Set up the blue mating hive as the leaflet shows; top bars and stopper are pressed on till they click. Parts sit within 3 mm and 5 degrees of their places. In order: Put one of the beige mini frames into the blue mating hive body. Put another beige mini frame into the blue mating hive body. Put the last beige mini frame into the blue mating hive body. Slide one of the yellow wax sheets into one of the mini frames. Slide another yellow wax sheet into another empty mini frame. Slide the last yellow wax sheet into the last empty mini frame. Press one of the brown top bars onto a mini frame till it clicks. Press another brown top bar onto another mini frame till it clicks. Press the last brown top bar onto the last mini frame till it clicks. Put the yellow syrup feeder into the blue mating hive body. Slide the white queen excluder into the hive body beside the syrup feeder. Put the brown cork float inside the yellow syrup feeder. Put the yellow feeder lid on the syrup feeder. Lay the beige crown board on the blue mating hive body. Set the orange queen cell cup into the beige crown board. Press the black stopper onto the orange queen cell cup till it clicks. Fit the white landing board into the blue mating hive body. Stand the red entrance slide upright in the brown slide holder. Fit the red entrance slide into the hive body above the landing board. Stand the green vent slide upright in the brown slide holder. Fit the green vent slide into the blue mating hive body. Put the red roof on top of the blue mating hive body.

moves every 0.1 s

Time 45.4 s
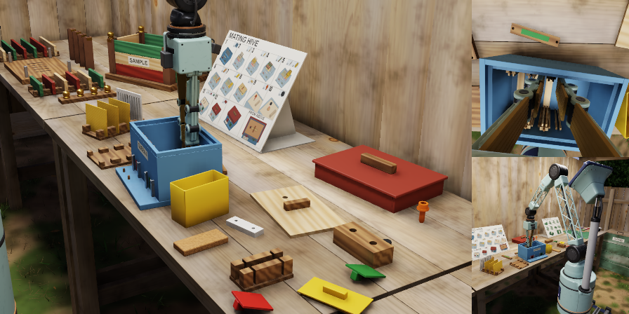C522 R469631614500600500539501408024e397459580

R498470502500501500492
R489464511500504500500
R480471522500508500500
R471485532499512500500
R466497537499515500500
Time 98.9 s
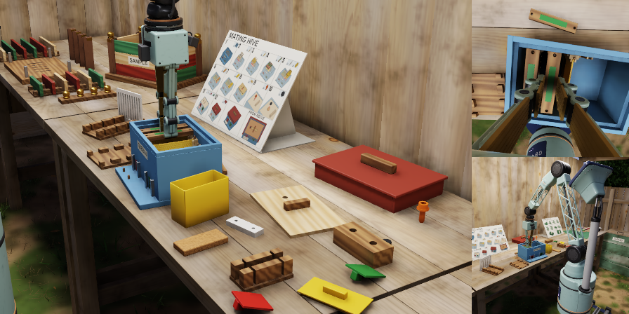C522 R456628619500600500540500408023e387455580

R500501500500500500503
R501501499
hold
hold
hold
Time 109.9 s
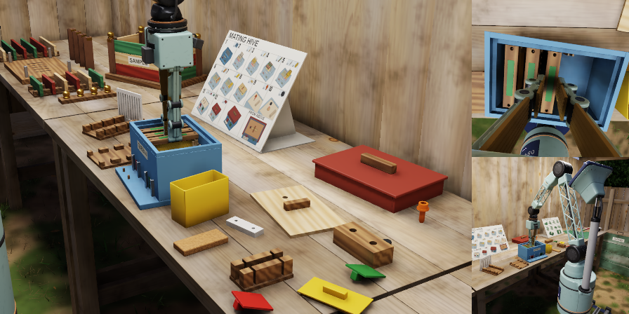C522 R459627611500600501539501408023e388455576

R500504500
R500505499
R500507499
R500508500
R500509500
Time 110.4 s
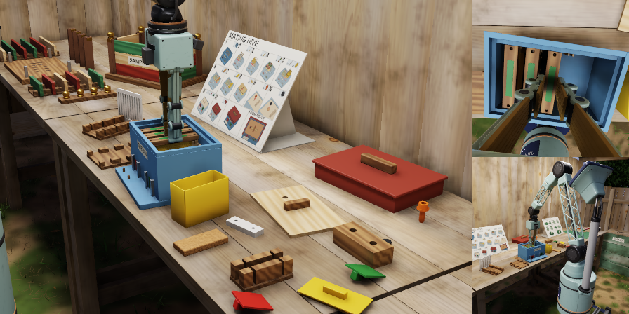C522 R459628610500600501539501408023e388455576

hold
hold
R500505500
R500502500499500500510
R500501499499500500503
hold
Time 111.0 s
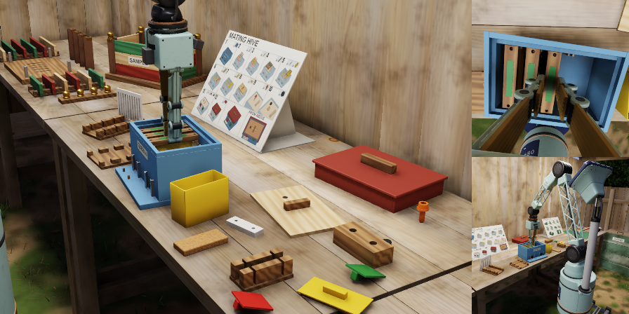C522 R459628610500600500540500408028e388455577

hold
hold
hold
R501485498
R502471494500499500492
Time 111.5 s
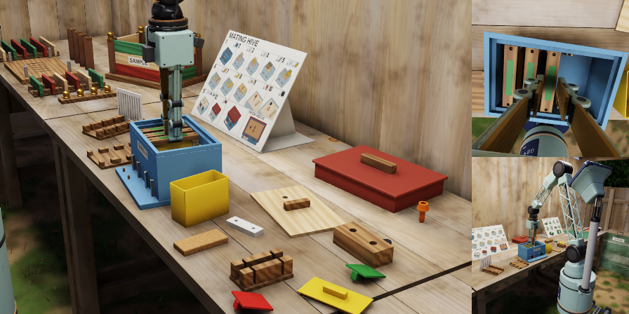C522 R459624610500600500540500408024e387454576

R507471477500496500500
R515483460500493500500
R519491449500491501500
R518492447500490500500
R519494446499490500500
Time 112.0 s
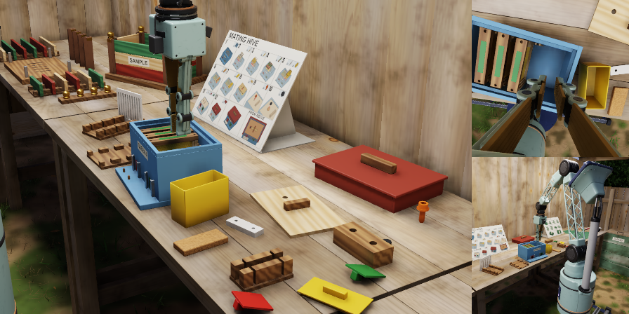C522 R466616591500600502551502414018e383452565

R518498447498491499500
R517511452497492499500
R514524460497493499500
R510532475497495499500
R504530488
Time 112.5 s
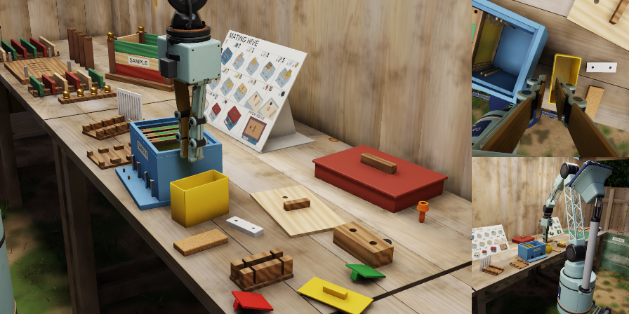C522 R473624569499600503562502422018e392454559

R500518496
R500507499
hold
hold
R500509499
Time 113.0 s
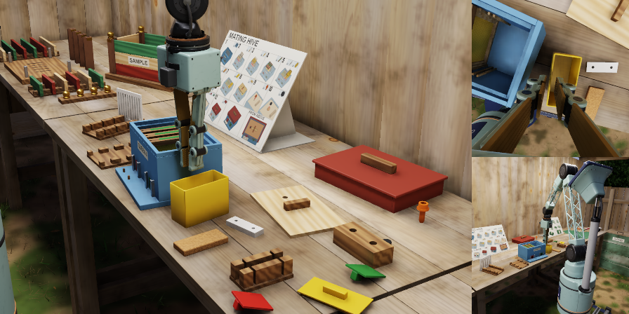C522 R473629568500600500562500422018e395456559

R500517500
R501521500
R500517500
R500511500
R500505500
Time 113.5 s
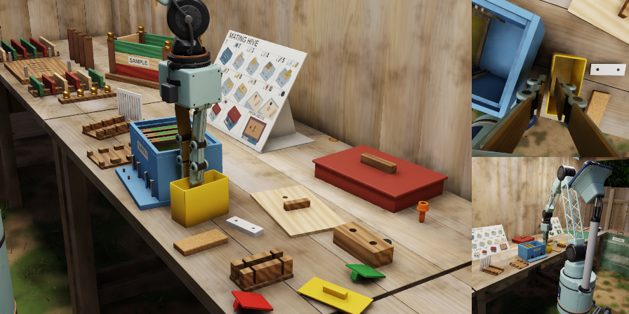C522 R474637568500600500562500422018e402458560

hold
R500500500500500500482
hold
hold
hold
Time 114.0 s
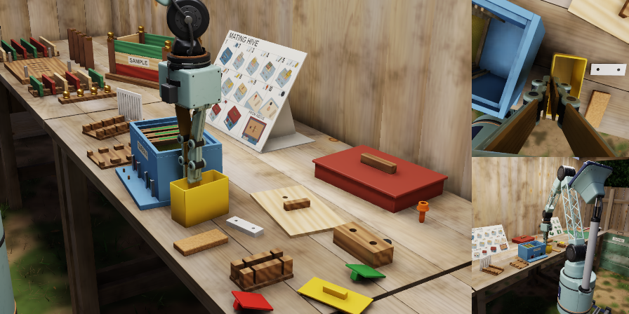C522 R474637568500600500562500422002e403459560

hold
hold
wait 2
R500484500
R500467500
R499452499
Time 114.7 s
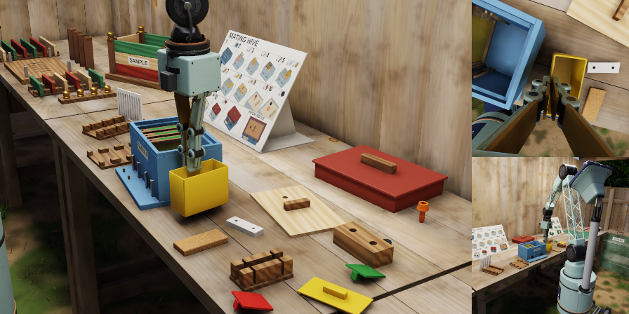C522 R474628568500600500562500422002e397456560

R500448500
R499445502
R498446506500501501500
R495453517500504501500
R491462531500508501500
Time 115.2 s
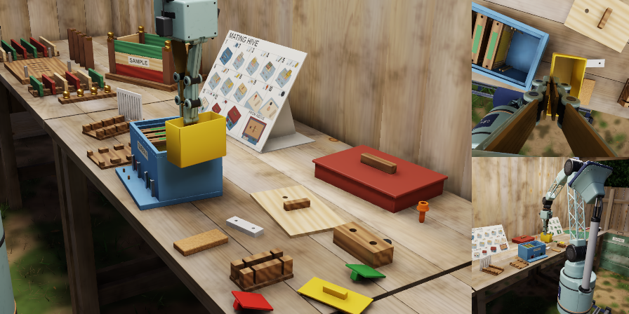C522 R472602573500600500559500419002e377450558

R487478544500511500500
R485493551500512500500
R485501552501512501500
R486505548502511501500
R490511532503507501500
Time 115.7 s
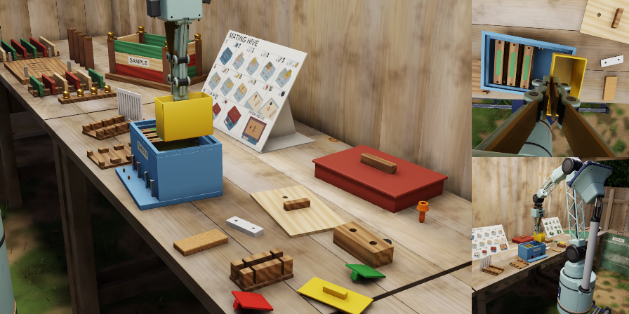C522 R465599597501600497541497409002e372449565

R495517516503504501500
R499513505
hold
hold
R500500500
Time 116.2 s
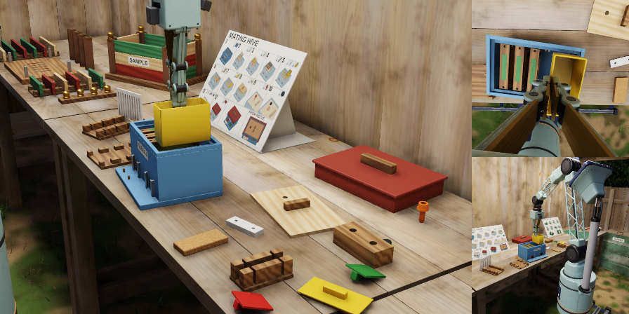C522 R464603599500600500539500408002e374450566

R500502500
R500510500
R500519500
R500526500
R500529500500500499500
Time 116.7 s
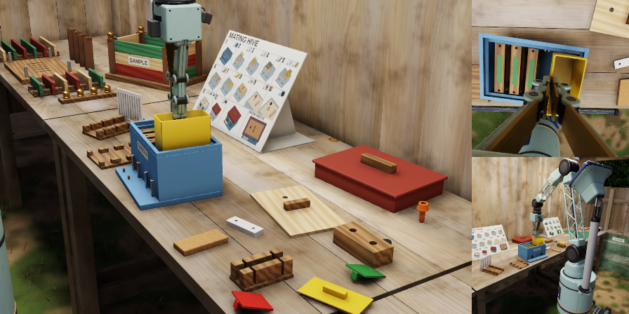C522 R464612599499600500539500408002e379451568

R500530501
R499530501
R499529500
R500529499
R500527500
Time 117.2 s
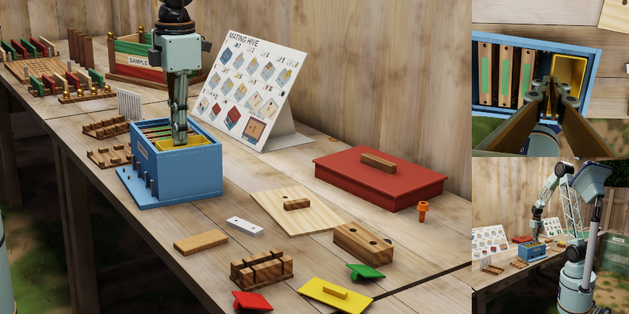C522 R464628599500600500539500408002e389455572

R500523500
R500516500
R500508500500500500510
R500503500500500500503
hold
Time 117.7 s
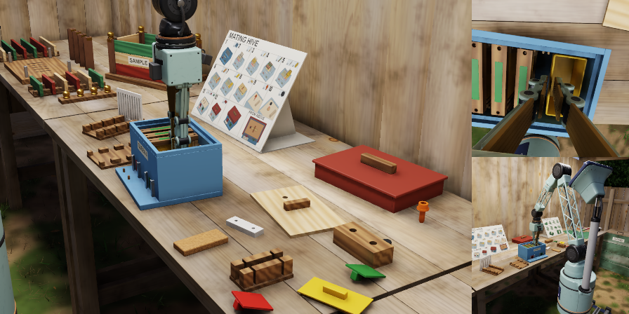C522 R464634599500600500539500408016e395457574

hold
hold
hold
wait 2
R500484500500500500508
R499468502
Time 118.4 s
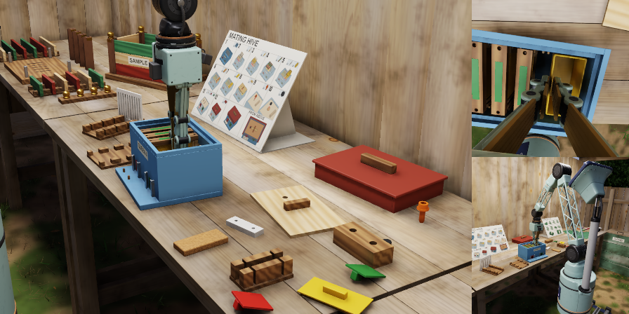C522 R464634599500600500539500408008e394456573

R493459513500504500500
R489466527500508500500
R483480540499511500500
R479494548500513501500
R479503553501514501500
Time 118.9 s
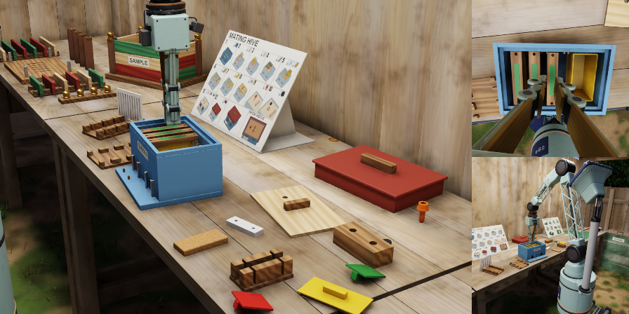C522 R458618614502600499526498403016e381452575

R478503553501514501500
R477503553502514501500
R477503554502515502500
R477503553503515502500
R478503554503514501500
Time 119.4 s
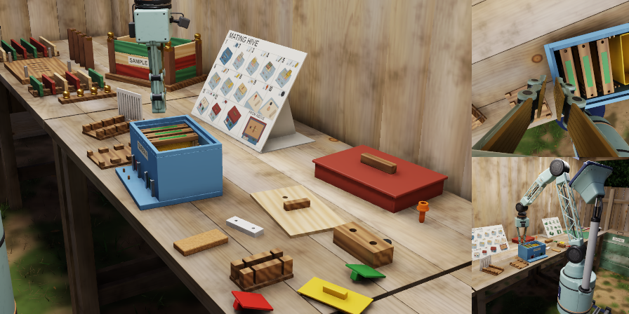C522 R447619642501600498499498400016e380454588

R477503553503514501500
R477503553502515501500
R477503553502515501500
R477503553503514501500
R477503553503514501500
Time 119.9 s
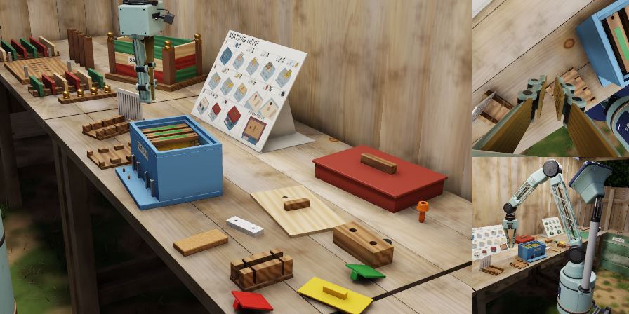C522 R437620666501600498476498403016e378458602

R478503553503515501500
R478504554502515502500
R477503553502514502500
R478504554502514501500
R477503553502515501500
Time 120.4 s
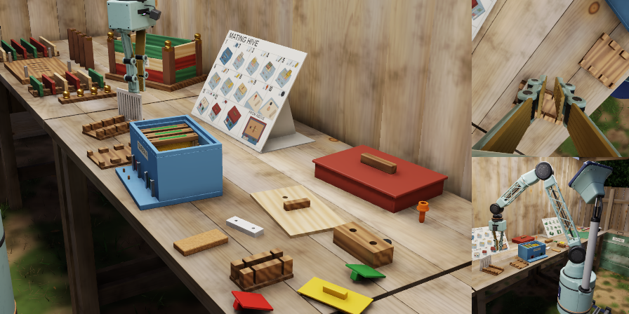C522 R425621696501600498449499414016e377464618

R478503552503514500500
R479503549503513500500
R483503540502511501500
R488503530502508501500
R493502516502505501500
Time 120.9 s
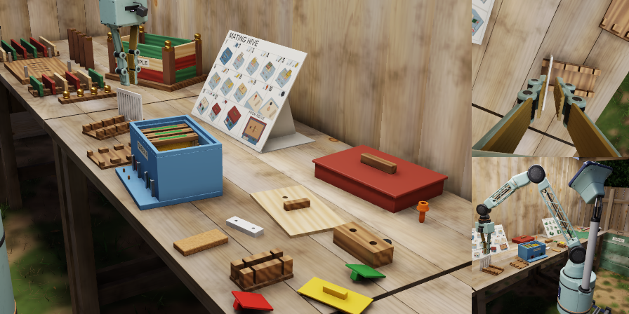C522 R416622718501600498433499426016e374470632

hold
hold
hold
R501509500
R501517501
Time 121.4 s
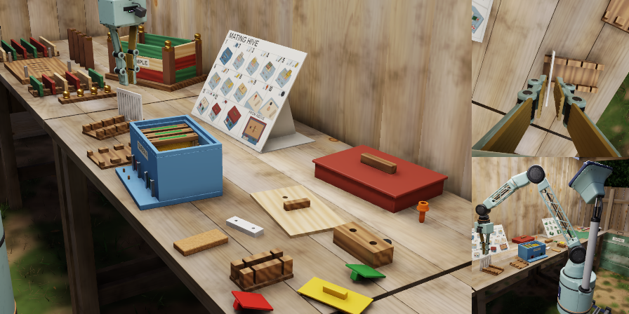C522 R415623720500600500431500428016e375471632

R501521501
R500517500
R499511499
R499506500
hold
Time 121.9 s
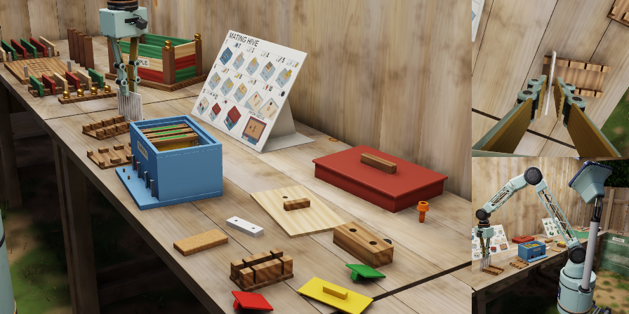C522 R415631720500600500431500428016e376473636

hold
hold
R500499500500500500484
hold
R500500500
hold
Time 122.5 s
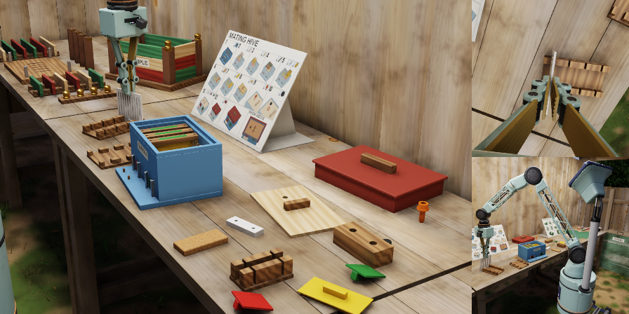C522 R415630720500600500431500428003e376473636

hold
hold
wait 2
R500484500
R501467500
R500451498
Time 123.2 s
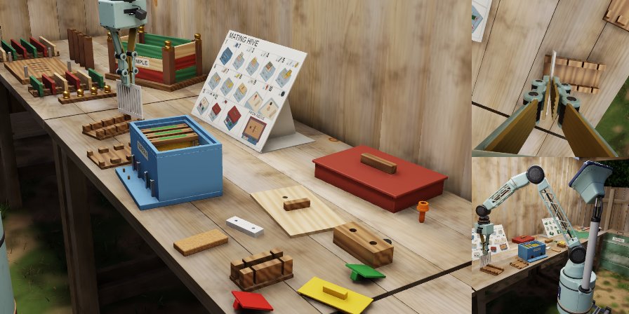C522 R415621720500600500431501428003e375471633

R502448496500499500500
R506449485499496501500
R511457473499492501500
R517472461499489501500
R520485452499487500500
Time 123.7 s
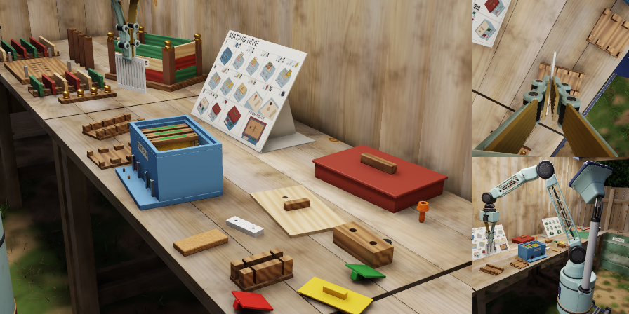C522 R420600708500600501440501420003e371462616

R522494448499485500500
R521496447498485499500
R522497447498485499500
R522498447498485499500
R522497447498485499500
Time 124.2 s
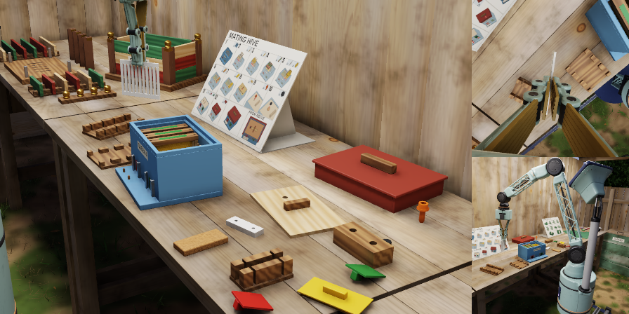C522 R430599683499600502462502408003e371455598

R522497447498485499500
R522497446497485499500
R522498447497485499500
R522498447498485499500
R522498447498485499500
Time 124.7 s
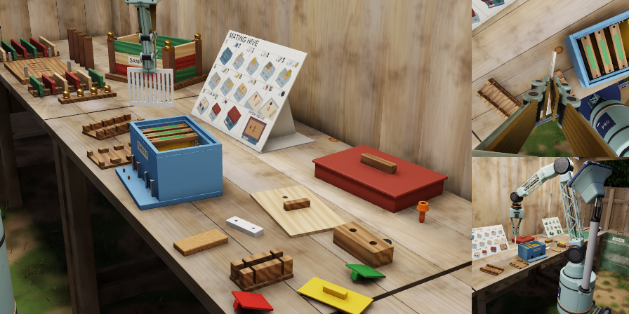C522 R442597653499600502491502400003e369451583

R522497447498485499500
R522497447497485498500
R522497446497485498500
R522498447497485499500
R522497447497485499500
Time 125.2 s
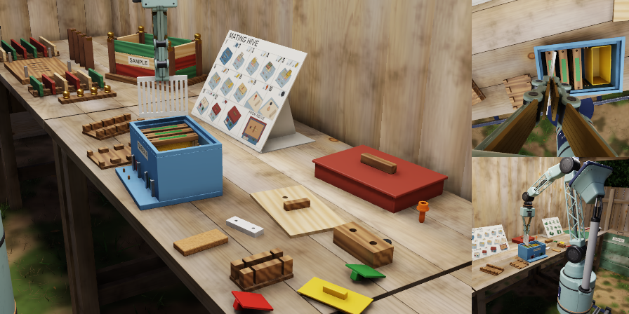C522 R453595625499600503519503402003e368449572

R522498447497485499500
R521498449497486499500
R520500453497487499500
R513508468497491499500
R507515484497495499500
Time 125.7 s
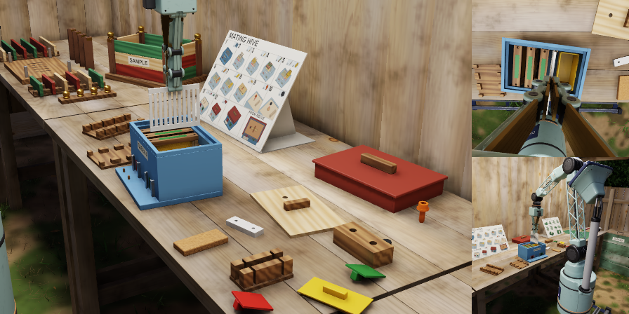C522 R462595604499600503538503408003e369449565

R502513496
hold
R500500500500500499500
hold
hold
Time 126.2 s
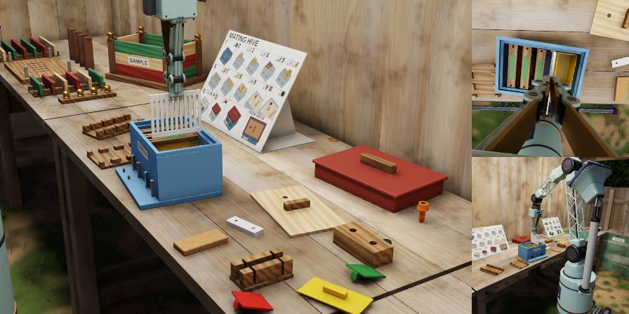C522 R462599603500600500540500408003e371449566

hold
R500503500
R500505501
R500506501
R500505500
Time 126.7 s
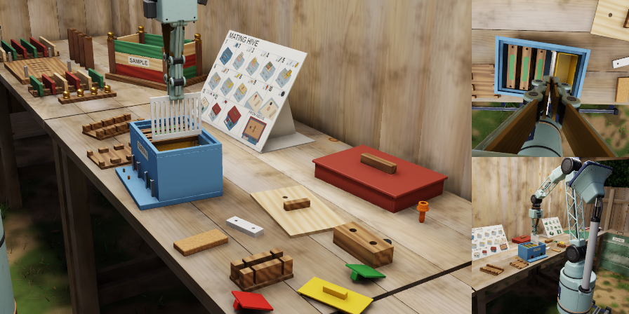C522 R463601603500600500540500408003e372449566

R500506500
R500506500
R500506500
R500505500
R500505500
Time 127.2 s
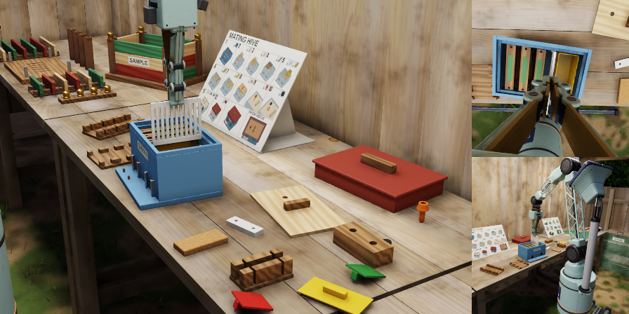C522 R463603603500600500540500408003e374450567

R500505500
R500506500
R500506500
R500506500
R500506500
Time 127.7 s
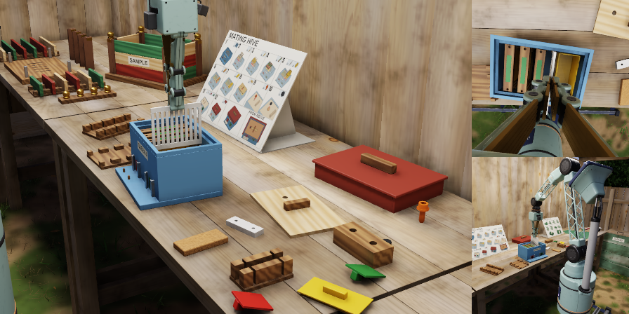C522 R463606603500600500540500408003e375450568

R500506500
R500505500
R500505500
R500505500
R500503500
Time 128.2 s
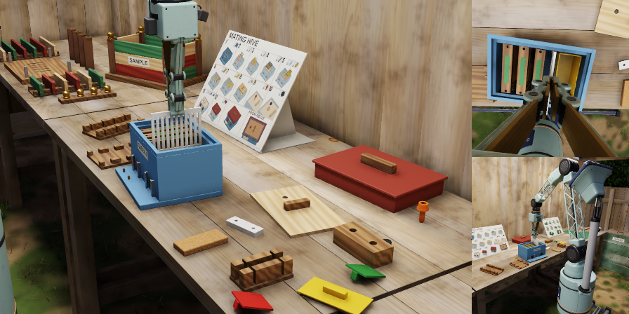C522 R462610603500600500540500408003e377451569

hold
hold
R500510500
R500521500
R501530500
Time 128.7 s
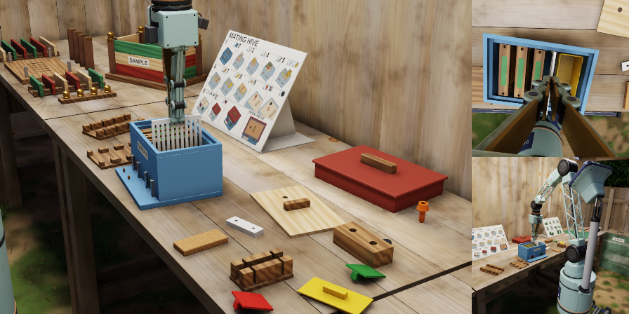C522 R463616603500600500540500408003e380451570

R500531500
R500529500
R500526500
R500517500
R500510500500500500510
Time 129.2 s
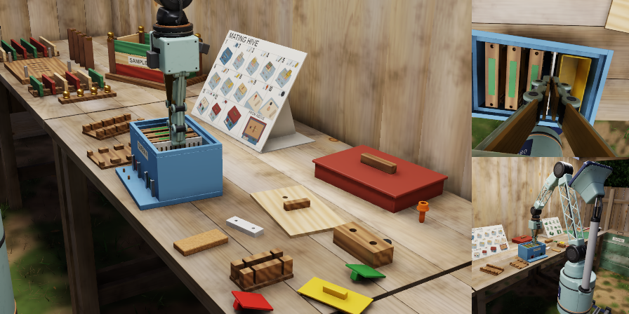C522 R463628603500600500540500408003e390455574

R500503500500500499503
R500500500
hold
hold
hold
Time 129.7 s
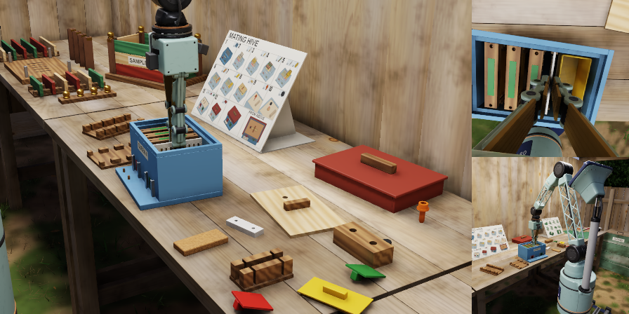C522 R463629603501600500540500408008e390455574

hold
hold
R500484499
R501469498500503500540
R503467493499509497540
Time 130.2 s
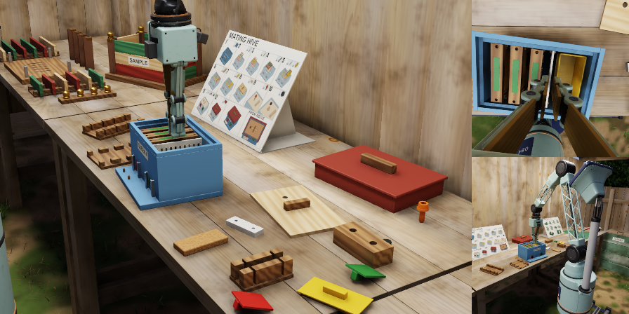C522 R463622602501600500538500408008e385453572

R507478489498515495540
R507488486497518495540
R507493485498519494534
R508499486498519494500
R507500485497518494500
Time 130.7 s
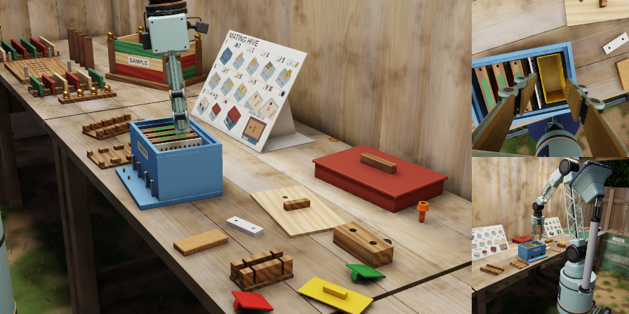C522 R466616596510599496508495400058e378451568

R507501486497518494500
R507501486497518494500
R507500486497518493500
R507501486497518493500
R506501486497519494500
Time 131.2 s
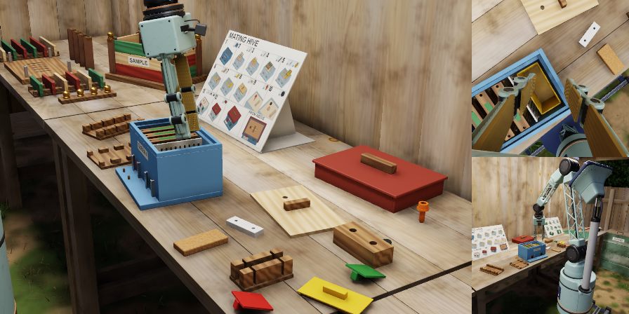C522 R470616587518597486471492405058e377451568

R507501486497519494500
R508501486497518494500
R507501486497518494500
R507502486497518494500
R507502486497518493500
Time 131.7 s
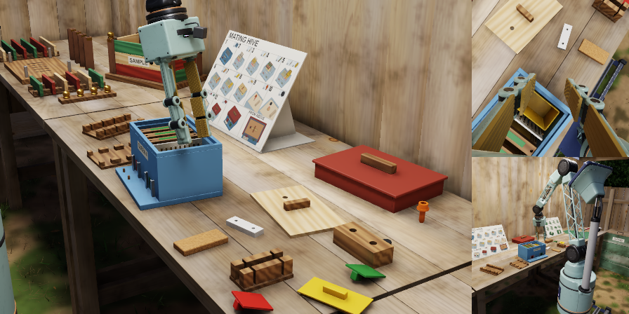C522 R474617580521595476440493420058e380451570

R506501485497518493500
R506501486497519494500
R507501486497519494500
R507501486496518495500
R507501485495518496500
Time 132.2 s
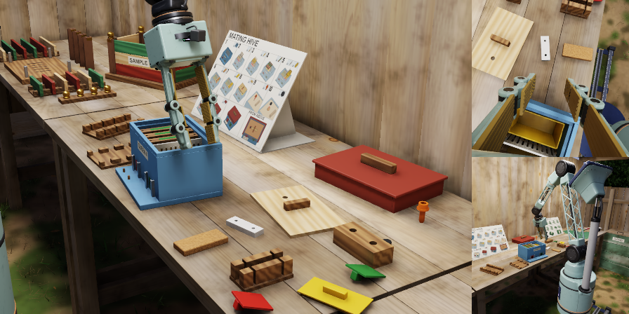C522 R477618572521591464417497445058e385453572

R507501486495519497500
R507501486494519498500
R507501485494519499500
R507502485493518500500
R506502485493518501500
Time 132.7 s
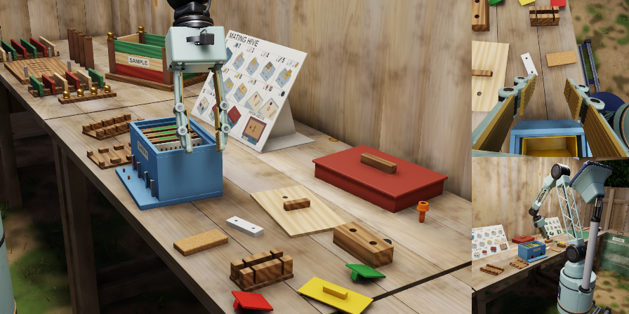C522 R481618564508587451403495476058e397458576

R507502487492518502500
R506501486492518502500
R506501486493518501500
R506502485493518501500
R507502485493518502500
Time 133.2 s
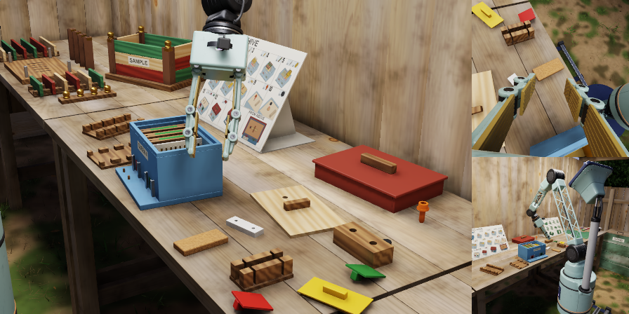C522 R484618558489582443401492507058e414466579

R507502486493518502500
R506501486493518501500
R506502486492518501500
R507503485492518502500
R506503486493518502500
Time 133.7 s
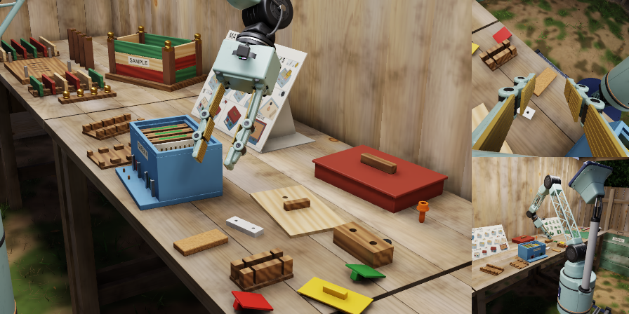C522 R488619550465573442410492544058e431476578

R506504485493518502500
R506506486493518502500
R507509486493518502500
R506510486493518502500
R506516485493518502500
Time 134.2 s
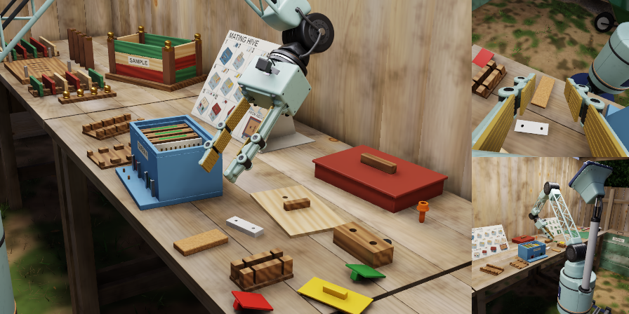C522 R491622543446567448428496569058e448489572

R506524486494517502500
R504536489495513501500
R502545494496508501500
R501543498498504500500
R501534499
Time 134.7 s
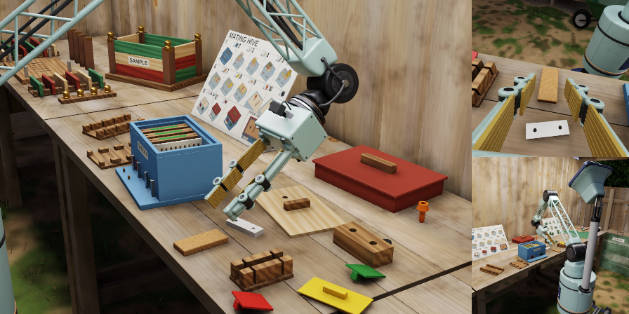C522 R493641539434561456444500583058e465506567

R500517500
hold
hold
hold
R499509499
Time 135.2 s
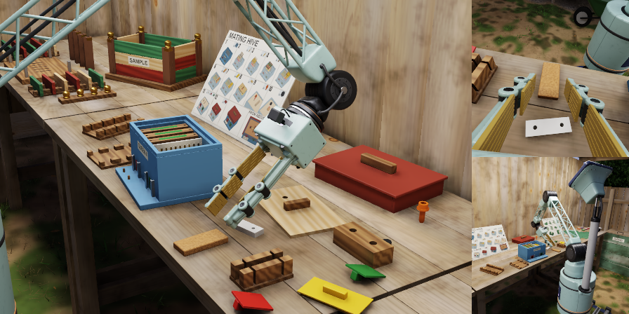C522 R493645539435561456444500583058e466508567

R499518499
R500521500
R500517500
R500511500
R500505500
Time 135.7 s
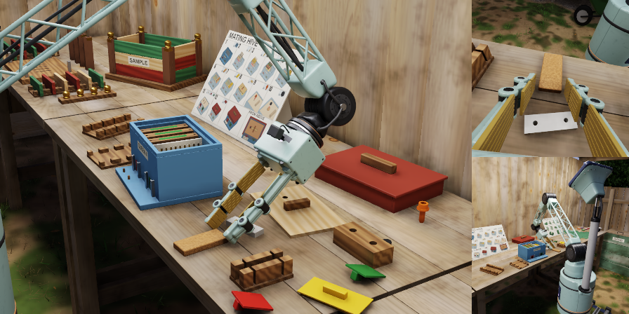C522 R492654538434561456444500583058e470513567

hold
R500500500501500499484
hold
R500500500500500500500
hold
